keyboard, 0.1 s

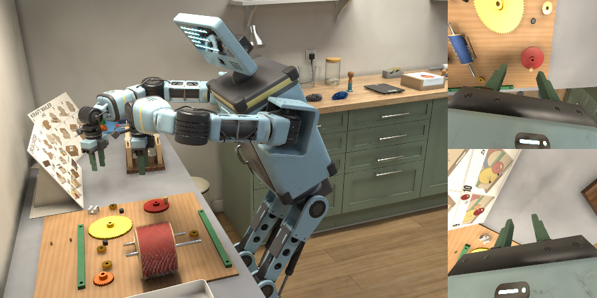R -527 682 1634, 1 100 0, 39 0 92, 38. L -302 609 1429, 0 100 -1, 0 1 100, 62. Base. Camera 1620, -1 36 93, 100 4 0

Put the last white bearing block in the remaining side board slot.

R> a2 f8 s10 q2
